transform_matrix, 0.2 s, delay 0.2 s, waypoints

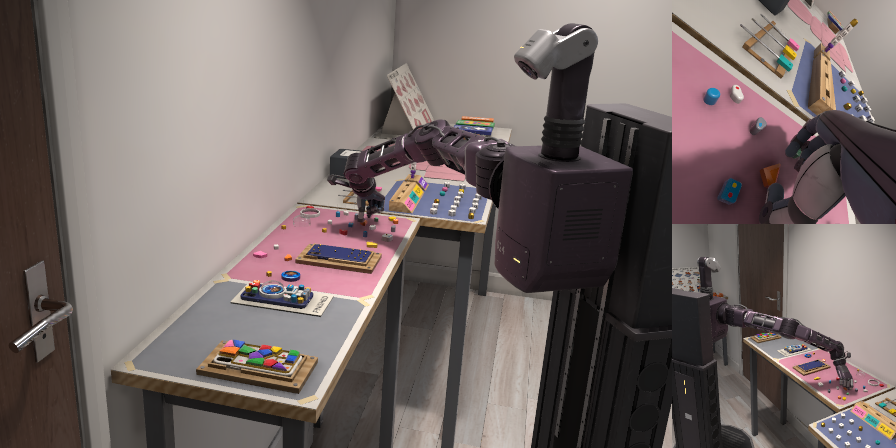R 158 -754 832, 0 0 -100, -64 -77 0, 19, tips 14 17 91, 14 61 92, 6 36 62, -8 34 55, -18 33 50. Base. Camera 703 1043 1500, -23 -91 -34, -97 24 3
matrix: 0.766 -0.643 -0.003 0.158 -0.643 -0.766 0.001 -0.754 -0.002 0.001 -1.000 0.832; gripper: 0.019; thumb: 0.014 0.017 0.091; index: 0.014 0.061 0.092; middle: 0.006 0.036 0.062; ring: -0.008 0.034 0.055; little: -0.018 0.033 0.050
base: 0.000 0.000 0.000

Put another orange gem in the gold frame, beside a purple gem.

matrix: 0.767 -0.642 -0.002 0.158 -0.642 -0.767 0.006 -0.753 -0.006 -0.003 -1.000 0.820; gripper: 0.020; thumb: 0.013 0.017 0.091; index: 0.013 0.062 0.092; ring: -0.008 0.034 0.054; little: -0.017 0.033 0.050
